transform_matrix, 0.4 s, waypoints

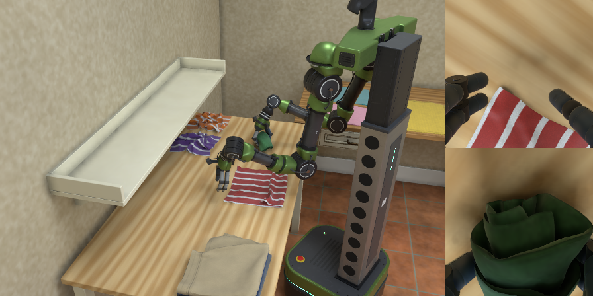R 508 28 18, 0 0 -100, -27 -96 0, 32, tips 0 -23 145, 12 24 146, -12 27 146. L 373 529 86, 14 18 -97, 80 -61 0, 60, tips 0 39 145, 12 -38 146, -12 -38 146. Base. Camera -659 1669 1182, 57 -64 -51, -76 -65 -2
right matrix: 0.964 -0.265 0.002 0.508 -0.265 -0.964 0.003 0.028 0.001 -0.003 -1.000 0.018; gripper: 0.032; thumb: 0.000 -0.023 0.145; index: 0.012 0.024 0.146; middle: -0.012 0.027 0.146
left matrix: 0.588 0.796 0.143 0.373 0.775 -0.605 0.180 0.529 0.230 0.005 -0.973 0.086; gripper: 0.060; thumb: 0.000 0.039 0.145; index: 0.012 -0.038 0.146; middle: -0.012 -0.038 0.146
base: 0.000 0.000 0.000

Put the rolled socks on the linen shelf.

right matrix: 0.964 -0.265 0.002 0.508 -0.265 -0.964 0.003 0.027 0.001 -0.004 -1.000 0.046; gripper: 0.028; thumb: 0.000 -0.022 0.144; index: 0.012 0.023 0.145; middle: -0.012 0.026 0.145
left matrix: 0.588 0.796 0.143 0.374 0.775 -0.605 0.180 0.529 0.230 0.005 -0.973 0.086; thumb: 0.000 0.040 0.145
